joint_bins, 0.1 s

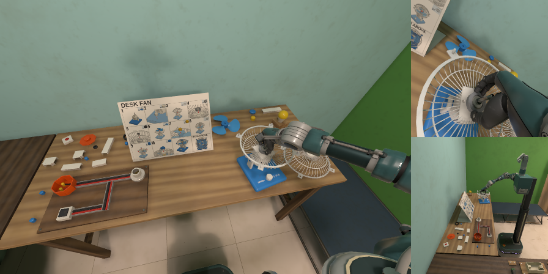R joints 48 77 -70 108 42 -48 58, 512 -352 154, 0 1 -100, 99 -16 0, 38, tips 12 21 124, 25 73 126, 7 76 126, -10 43 56, -22 42 50. Torso joints 807. Base. Camera 131 -20 726, 65 -12 -75, -19 -98 0

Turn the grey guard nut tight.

128 128 128 128 128 128 128 103 128 127 128 128 128 128 128 129 128 128 128 128 128 128 128 128 128 128 128
